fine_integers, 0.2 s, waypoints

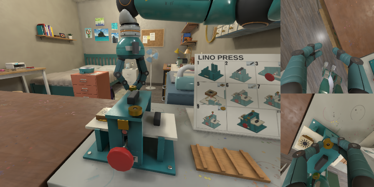R 542 -223 165, 0 -1 -100, -9 -100 1, 17, tips 0 -18 144, 12 15 146, -12 19 146. L 426 280 219, 38 17 -91, 41 -91 0, 27, tips 0 22 146, 12 -21 147, -12 -21 147. Base. Head -31 19. Camera 189 -48 269, 81 -48 -32, -51 -86 0
54230,-22298,16521,31324,-1380,44,1748,0,-1751,14445,1151,1520,14608,-1152,1895,14641,42563,27985,21851,-29210,-6268,-6375,2650,0,2243,14590,1151,-2140,14697,-1152,-2094,14660,0,0,0,-5342,3264

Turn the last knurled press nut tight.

54004,-22283,16621,29936,-9308,18,299,0,981,12931,1152,-782,13536,-1152,-618,13565,42494,28005,21857,-29209,-6270,-6387,2644,0,2181,14546,1152,-2152,14692,-1151,-2053,14618,-14,17,-2,-5324,3264
